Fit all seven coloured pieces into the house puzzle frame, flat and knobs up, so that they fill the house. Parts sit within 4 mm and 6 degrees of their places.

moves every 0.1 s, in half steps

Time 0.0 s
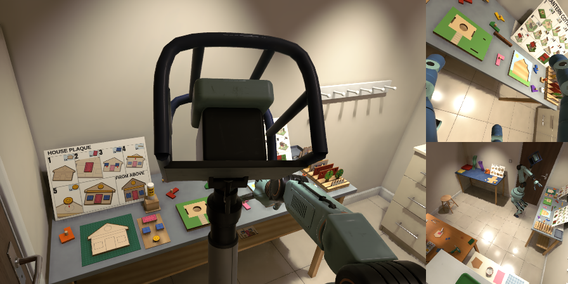C529 R546646429486565575591478535142t500418647i571541647m429541647e563586297

hold
B503500500
B512501500
B524502500
B535502500
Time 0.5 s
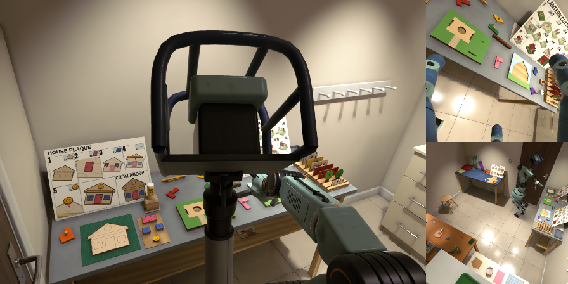C529 R543645435486564575591478535142t500418647i571541647m429541647e561586302

B545503500
B553504500
B559504500
B563504500
B564504500
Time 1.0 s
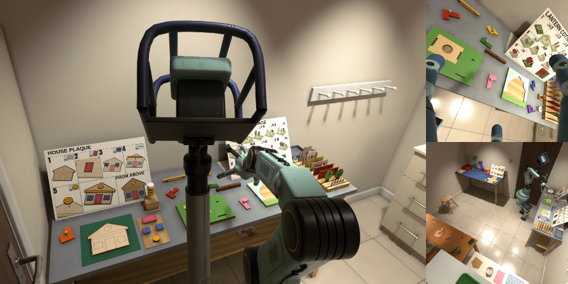C529 R532646464486565575591478535142t500418647i571541647m429541647e550586329

B564504500
B561504500
B555504500
B548503500
B539503500
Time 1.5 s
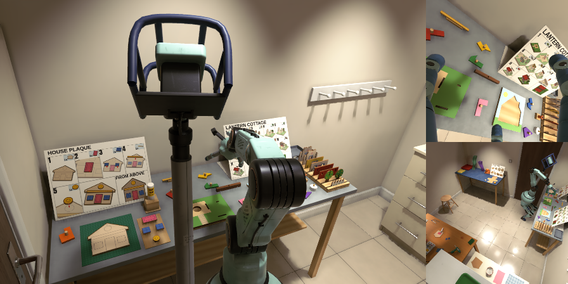C529 R520646493486565575591478535142t500418647i571541647m429541647e538586359

B529502500
B518501500
hold
hold
hold
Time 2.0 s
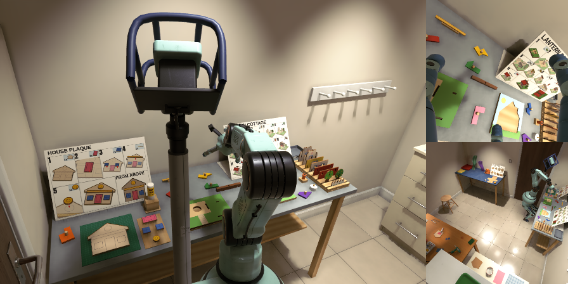C529 R518645499486564575591478535142t500418647i571541647m429541647e535586367

hold
hold
hold
hold
R496502501498500501500t500507500i494497500m506497500
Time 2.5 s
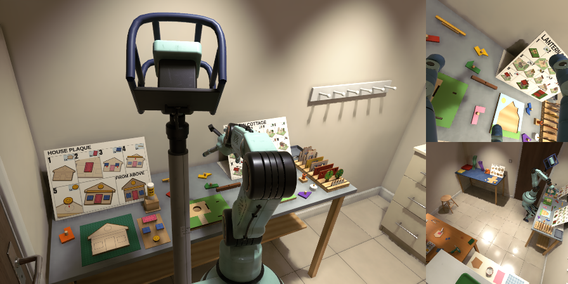C529 R518646499486565575591478535142t500418647i571541647m429541647e535586367

R488508504495500504500t500512500i490494500m510494500
R473522510487500510500t500511500i490494500m510494500
R455536516479500515500t500509499i491495499m509495499
R431550524469500518500t500506500i491495500m509495500
R413564530460502520500t500505500i490495500m510495500
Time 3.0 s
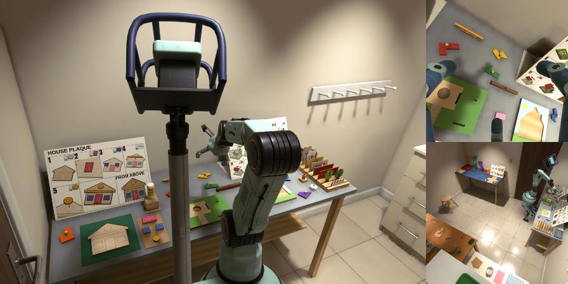C529 R505655503478576561593496537113t500434647i555532647m445532647e540580381

R405574533456508518500t500505500i490494500m510494500
R402578533453512514500t500507500i490494500m510494500
R405578530456516510500t500508500i490494500m510494500
R409578528458520506500t500508500i490494500m510494500
R413580527461522501500t500508500i490494500m510494500
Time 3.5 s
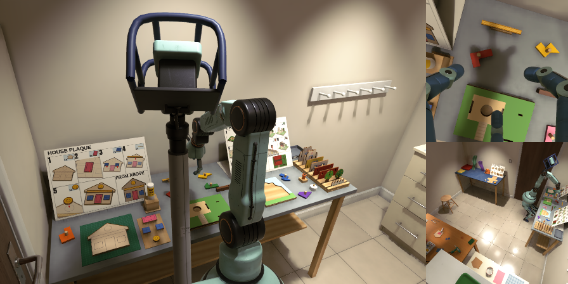C529 R480677510478593529597517519083t500444647i541523647m459523647e532575421

R419580525466524498500t500508500i490494500m510494500
R425578523468526494500t500509500i489494500m511494500
R431578524473528490500t500511500i489494500m511494500
R441576521476528488500t500512500i489494500m511494500
R450572517479528485500t500512500i489494500m511494500
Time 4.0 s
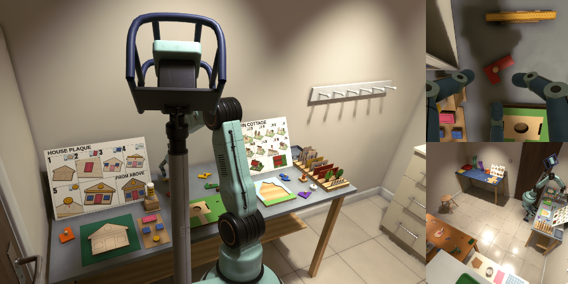C529 R461699515492599506599509490050t500460647i526515647m474515647e513587451

R464560512485524486500t500512500i495497500m505497500
R478544507492518489500t500513500i495497500m505497500
R490524503495512494500t500513500i496498500m504498500
R497510500t500503499i494497498m506497498
R500504500t500510496i484491493m516491493
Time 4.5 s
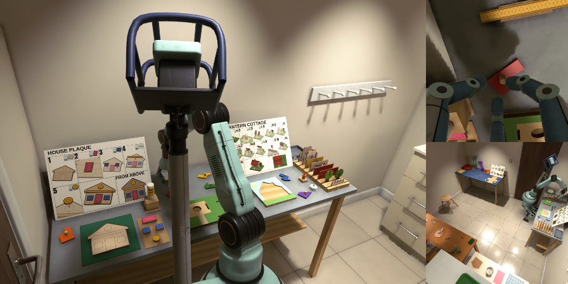C529 R457708516500600500597500477027t500475646i517510646m483510646e503595461

R500500500500500500500t500504499i496497498m504497498
Rt500511497i490494495m510494495
Rt500499502i508504503m492504503
R501502502
R506510501i509505504m491505504
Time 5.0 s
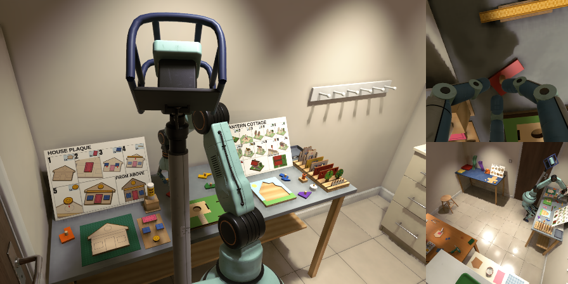C529 R457708516500600500597500477018t500481646i514508645m486508645e503595461

R508518501
R508522501
R510524500
R506526501
R503528500
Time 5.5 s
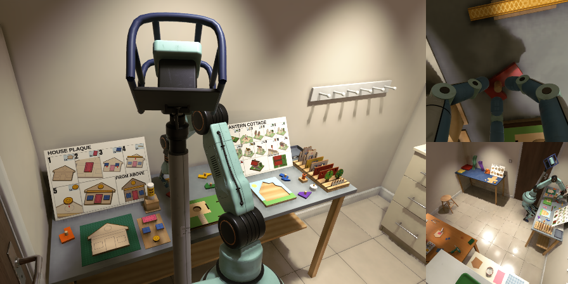C529 R459714516500600500597500477026t500479646i518510646m482510646e503597463

R500524500
R500516500
R500508500
hold
hold
hold
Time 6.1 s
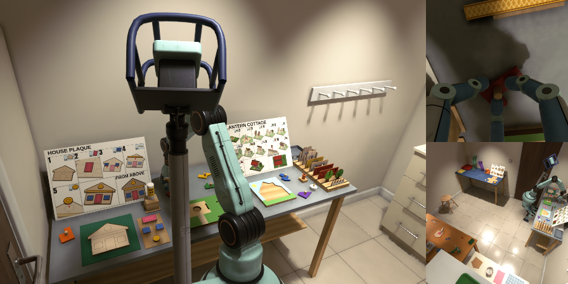C529 R459718516500600500597500477026t500479646i518510646m482510646e502599465

R500484500
R500470500
R500466500
R500468500
R500480500
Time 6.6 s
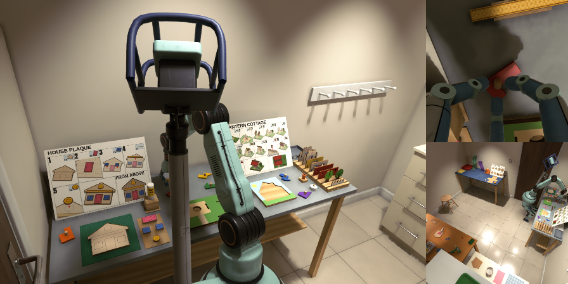C529 R459711517500600500597500477026t500479646i518510646m482510646e504596462

hold
hold
R501510494
R503520490
R501528494
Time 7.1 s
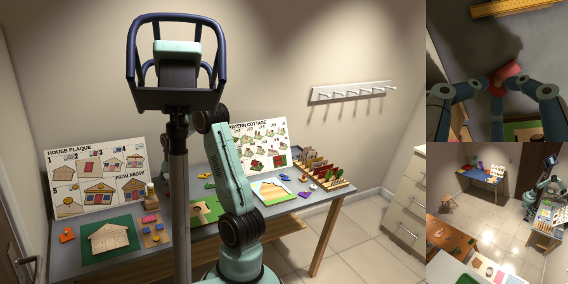C529 R460712516500600500597500477026t500479646i518510646m482510646e504596462

R500530497
R500524500
R500516500
hold
R500502500
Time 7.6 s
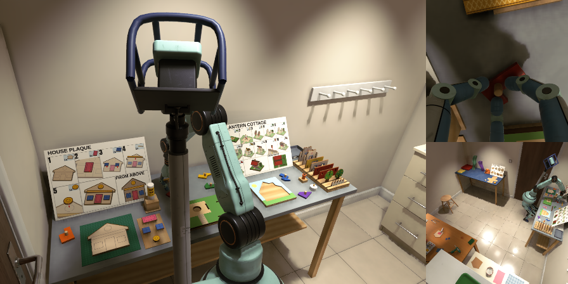C529 R459718515500600500597500477026t500479646i518510646m482510646e502598464

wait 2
Rt500505500i496498500m504498500
hold
Rt500505500i496498500m504498500
Rt500505500i496497500m504498500
Rt500502500i498499500m502499500
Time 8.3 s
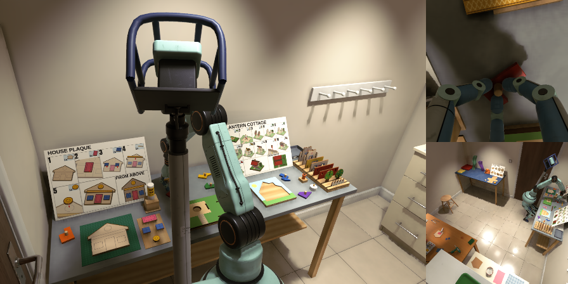C529 R460718515500600500597500477016t500485647i514508647m486508647e502598464

Rt500503499i495497498m505497498
Rt500501500i498499500m502498500
Rt500504499i495497498m505497498
Rt500507496i491495495m509495495
Rt500510495i488493493m512493493
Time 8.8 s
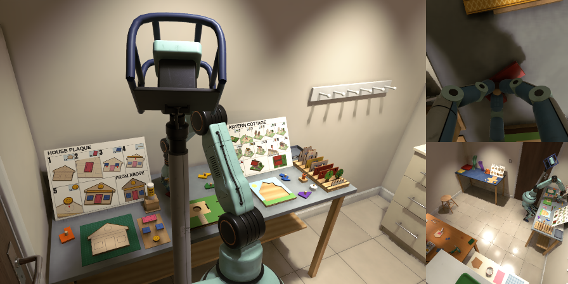C529 R460718515500600500597500477007t500488646i510506646m490506646e502598464

R500494500t500508496i490494494m510494494
R500480500i490494494m510494494
R500464500t500508496i489494493
R500450500m511494494
R500456500
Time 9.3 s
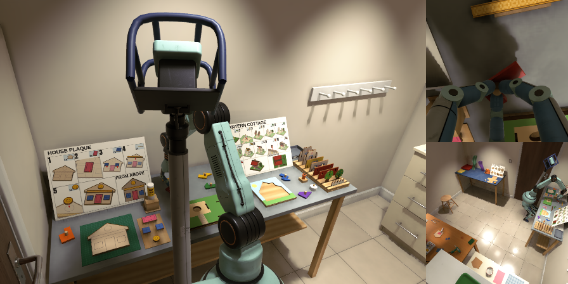C529 R460709515500600500597500477007t500489645i510506645m490505645e504595461

R502478499
R500496500
hold
hold
R507492500500496500500
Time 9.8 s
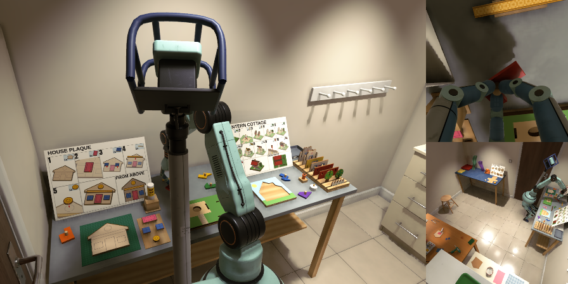C529 R460708515500600500597500477007t500489645i510506645m490505645e505594460

R517484500500492500500
R541478502500478500500
R568476502500462500500
R595484504500450500500
R612494504502440499500
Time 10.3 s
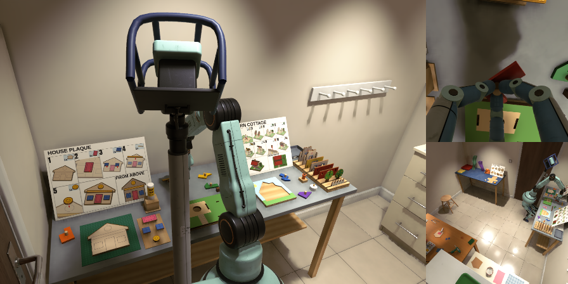C529 R477703516500600500599500510007t500489645i510506645m490505645e513589456

R621500505500436497500
R621500505499434498500
R621500505499434498500
R621500505502432499500
R622500504502432499500
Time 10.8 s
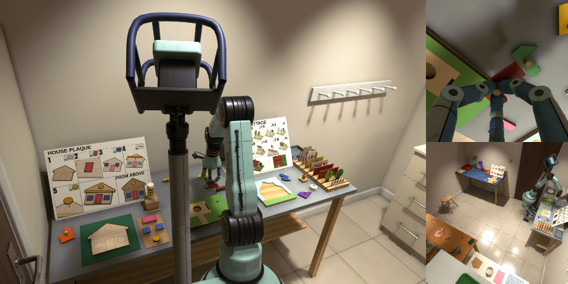C529 R511703518499600501574500567007t500489645i510506645m490505645e523585451

R621500505500434497500
R619500506500434497500
R622500507500432497500
R624500506500434497500
R622500507499436496500
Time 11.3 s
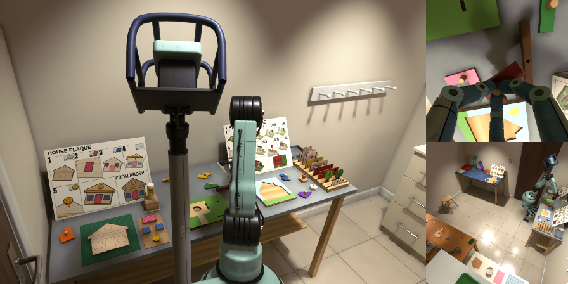C529 R544703519500600501522499598007t500489645i510506645m490505645e531584452

R620500508499434496500
R620502508500434497500
R622502507500434497500
R624504506500432497500
R622508507500434497500
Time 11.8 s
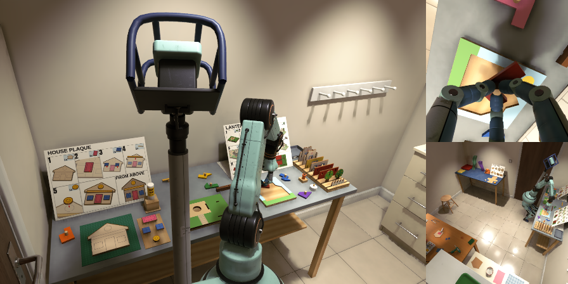C529 R578704521500600501460499592007t500489645i510506645m490505645e542588458

R616514506499438496500
R602518507499446496500
R584520505500454497500
R552516504500470497500
R527510503500486497500
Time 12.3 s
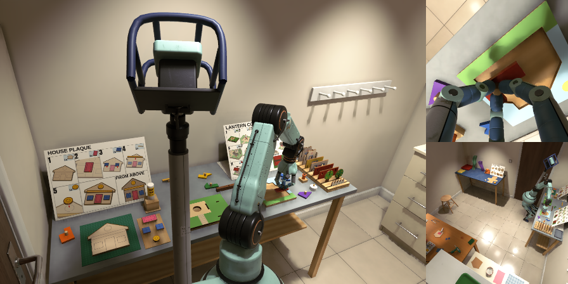C529 R600708522501600501427500568006t500489645i510506645m490505645e555594465

hold
Ri490494494m511496493
R500500500
hold
R500500500500498500500
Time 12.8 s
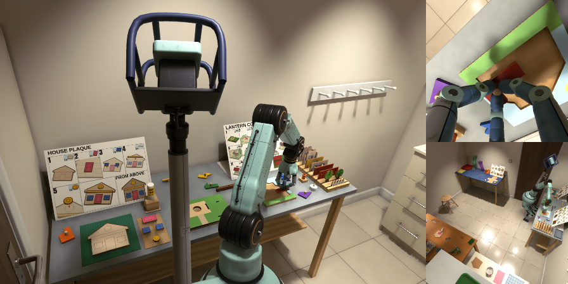C529 R600708522502600501426500568006t500489645i510505645m490506645e555595465

R503504500
R508510501500500500500
R510512500
R510512500
R506516501
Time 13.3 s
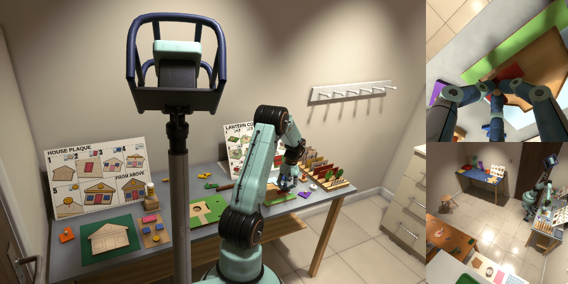C529 R602711522501600501426500567006t500489645i510505645m490506645e557596466

R502520499
R500520500
R500516500
R500512500
R500512500
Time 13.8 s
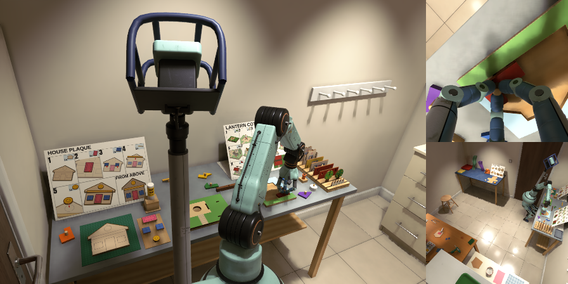C529 R602715522502600501426500567006t500489645i510505645m490506645e558598468

R503508500t500509496m510495495
R506502498
R505502496
hold
R500502500
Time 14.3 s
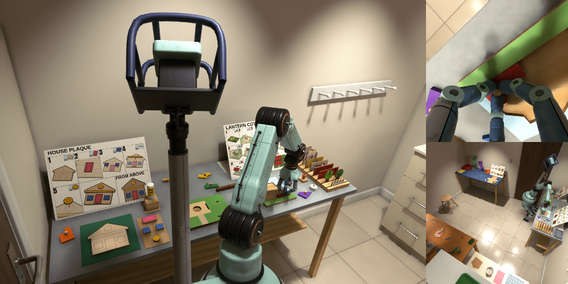C529 R603717522502600501426500567006t500489645i510506645m490506645e559599469

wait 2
Rt500504498i495497497m506497497
Rt500501500i499500500m501500500
Rt500498500i502501500m498501500
Rt500496500i503502500m496502500
Rt500492500i506503500m494503500
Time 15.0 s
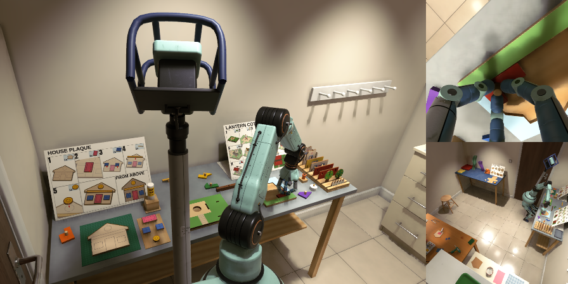C529 R603717522502600501426500567012t500487646i512508645m487507645e559599469

Rt500492501i507503501m493504501
Ri505502501m496502501
Rm498501501
R500494500
R500484500
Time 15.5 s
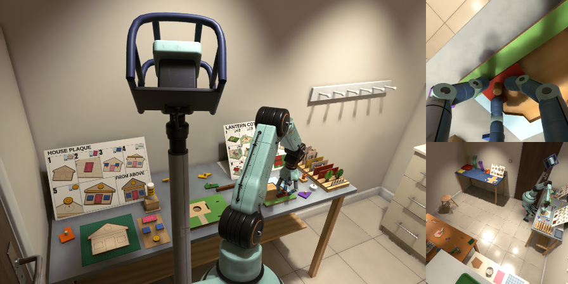C529 R603716522502600501426500567025t500480647i518510646m482510647e559599468

R498474501
R494468502498502501500
R477466502505508496500
R451468504516516488500
R424468504530524483500
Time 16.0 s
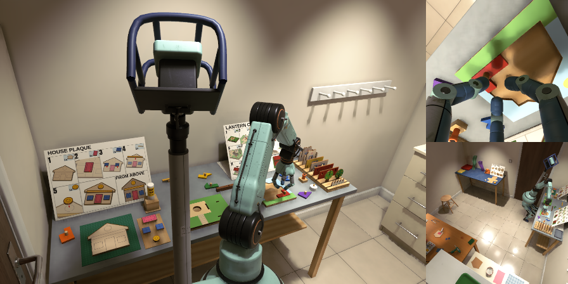C529 R596707523508599509432498573025t500479647i518510646m482510647e552592463

R400468506545528480500
R389472508549532486500
R384480508544532500500
R384490511534532512500
R386498514521532525500
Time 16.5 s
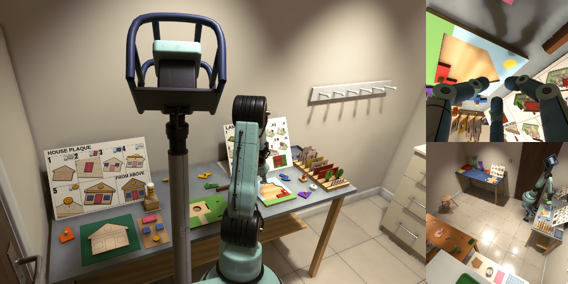C529 R565701526518589541457470585025t500479647i518510646m482510647e534581445

R383500517514532532500
R383500517509532533500
R382504515499532533500
R381510518483534535500
R381520521467536532500
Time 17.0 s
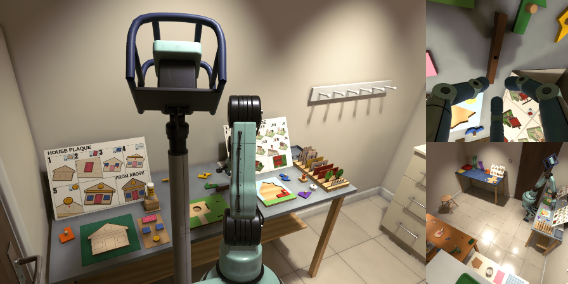C529 R533703530504594535497465594025t500479647i518510646m482510647e529581445

R382530522452536526500
R393536520449536515500
R410534517458530506500
R437526512472520503500
R465518506487512502500
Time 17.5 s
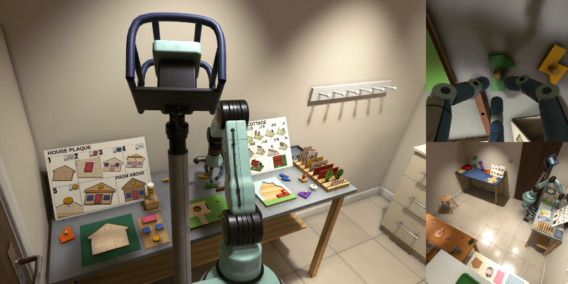C529 R509711533501600500525500597025t500479647i518510646m482510647e522593465

R485508503497506502500
hold
R500500500
hold
hold
R500508497
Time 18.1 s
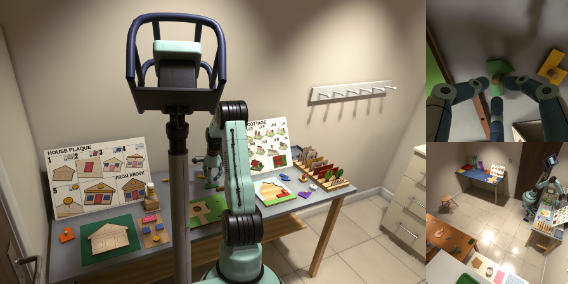C529 R508712533500600500527500596025t500479647i518510646m482510647e522594466

R501514494
R499522496
R499528498
R500526500
R502516499
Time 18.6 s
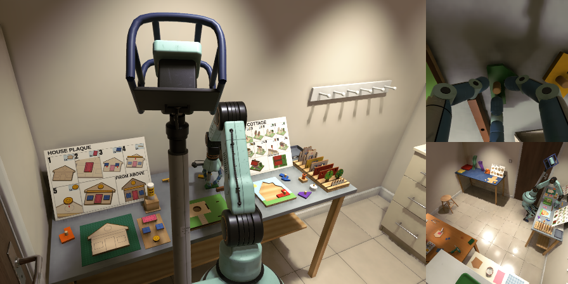C529 R508717532500600500526500596025t500479647i518510646m482510647e521596469

R500506500
R500502500
hold
hold
Rt500505500i496498500m505498500
hold
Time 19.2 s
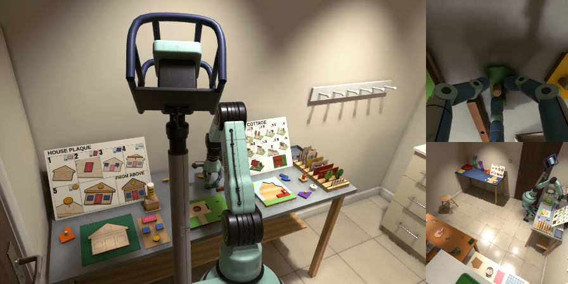C529 R508718532500600500526500596024t500480647i518510646m483510647e521596469

Rt500505500m505497500
Rt500505500i496498500m504497500
Ri496498500m503498500
Rt500503498i496498498m505497497
R500498500t500501500i498499500m501499500
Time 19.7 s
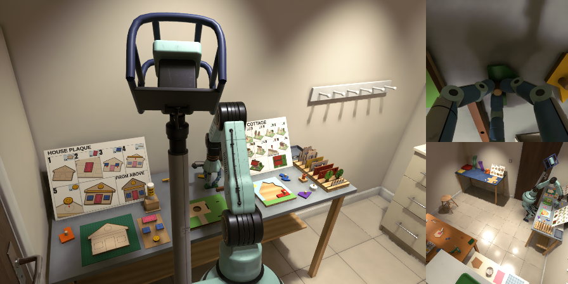C529 R508718532500600500526500596010t500487647i512507646m489507647e521596469

R500488500t500504499i496498498m505497498
R500476500t500507497i492496496m508496496
R504466499t500510495i488493493m513493492
R513458498t500507497i492495496m509495495
R536460495500498500500t500505498i494496497m507496496
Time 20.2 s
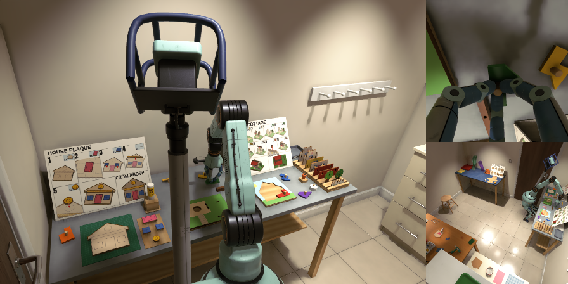C529 R510710532500600500526500596007t500489646i511506646m490506646e522593466

R561466492t500504498m506497497
R588472487500498500500t500504498i495497497m505497497
R607476486500496500500t500503498i496498498m504498498
R617482483499496498500
R618490485499496498500
